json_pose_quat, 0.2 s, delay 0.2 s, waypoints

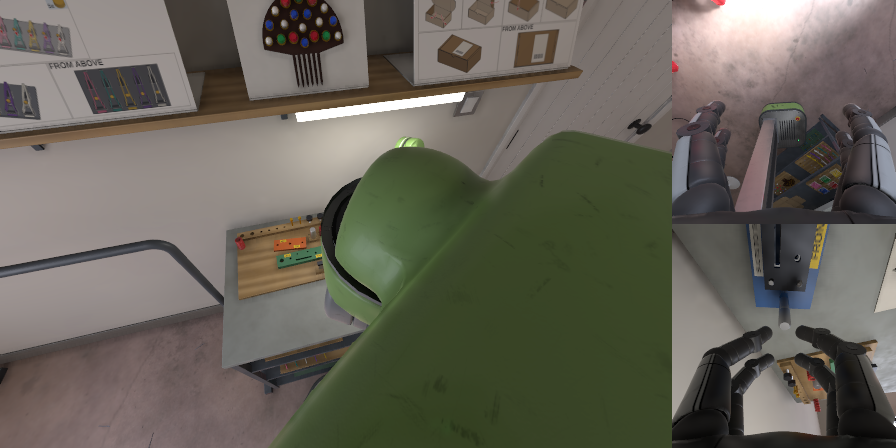R 263 -724 956, 26 14 -96, -47 89 0, 25, tips 18 -20 147, 18 21 146, -18 20 146, -18 -20 147. L 47 570 1059, 0 0 -100, 100 -9 0, 126, tips 18 74 147, 18 -74 147, -18 -74 147, -18 74 147. Base. Head -60 52. Camera 68 -67 1662, 31 -54 -78, -87 -50 0
{"right": {"position": [0.263, -0.724, 0.956], "rotation": [0.142, -0.237, 0.960, 0.036], "gripper": 0.025, "thumb": [0.018, -0.020, 0.147], "index": [0.018, 0.021, 0.146], "middle": [-0.018, 0.020, 0.146], "ring": [-0.018, -0.020, 0.147]}, "left": {"position": [0.047, 0.570, 1.059], "rotation": [0.000, 0.739, 0.674, -0.003], "gripper": 0.126, "thumb": [0.018, 0.074, 0.147], "index": [0.018, -0.074, 0.147], "middle": [-0.018, -0.074, 0.147], "ring": [-0.018, 0.074, 0.147]}, "base": [0.000, 0.000, 0.000], "head": [-1.049, 0.901]}

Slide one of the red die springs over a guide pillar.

{"right": {"rotation": [0.149, -0.237, 0.959, 0.042]}, "head": [-1.051, 0.901]}
